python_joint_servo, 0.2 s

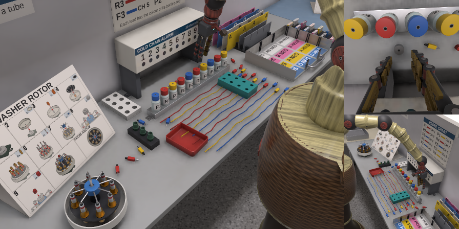R joints 46 49 28 61 8 32 -32, 569 -529 90, 17 -7 -98, 36 93 -1, 44. Torso joints 411. Base. Camera 189 764 871, 29 -70 -65, -93 -38 0
arm.servo_j([0.804, 0.854, 0.495, 1.065, 0.137, 0.559, -0.550])
arm.gripper.move(0.044)
torso.move(0.411)
base.move(0.000, 0.000, 0.000)

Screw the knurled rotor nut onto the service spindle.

arm.servo_j([0.813, 0.920, 0.487, 1.018, 0.135, 0.541, -0.550])
